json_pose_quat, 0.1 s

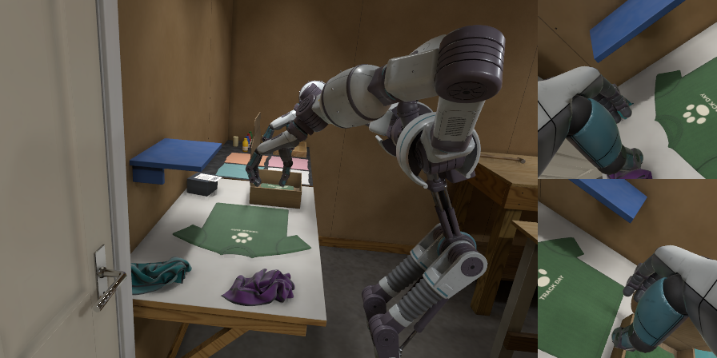R 572 -122 1136, 0 0 -100, 100 0 0, 55, tips 21 20 153, 30 95 155, 6 96 155. L 585 260 1131, -1 0 -100, -100 0 1, 55, tips 22 -20 153, 30 -95 155, 6 -96 154. Base. Camera 532 1383 1509, 5 -95 -32, -99 -7 7
{"right": {"position": [0.572, -0.122, 1.136], "rotation": [0.002, -0.706, -0.708, -0.001], "gripper": 0.055, "thumb": [0.021, 0.020, 0.153], "index": [0.030, 0.095, 0.155], "middle": [0.006, 0.096, 0.155]}, "left": {"position": [0.585, 0.260, 1.131], "rotation": [0.000, 0.707, -0.707, -0.004], "gripper": 0.055, "thumb": [0.022, -0.020, 0.153], "index": [0.030, -0.095, 0.155], "middle": [0.006, -0.096, 0.154]}, "base": [0.000, 0.000, 0.000]}

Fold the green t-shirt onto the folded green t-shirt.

{"right": {"position": [0.573, -0.130, 1.085], "rotation": [0.002, -0.706, -0.708, -0.002], "gripper": 0.056, "index": [0.030, 0.096, 0.155], "middle": [0.006, 0.096, 0.154]}, "left": {"position": [0.585, 0.244, 1.083], "rotation": [-0.003, 0.710, -0.704, 0.000], "gripper": 0.056}}
